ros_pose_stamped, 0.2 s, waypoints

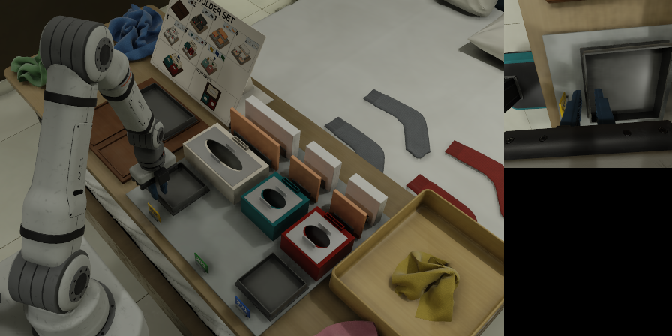R 401 218 49, 0 -1 -100, 100 2 0, 18. Camera 32 -579 1145, 43 49 -76, 76 -66 0
pose: {position: {x: 0.4014, y: 0.2179, z: 0.0489}, orientation: {x: 0.698, y: 0.716, z: -0.003, w: 0.004}}
gripper: {position: 0.0182}

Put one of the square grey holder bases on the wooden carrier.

pose: {position: {x: 0.4012, y: 0.2179, z: 0.0289}, orientation: {x: 0.702, y: 0.712, z: -0.003, w: 0.000}}
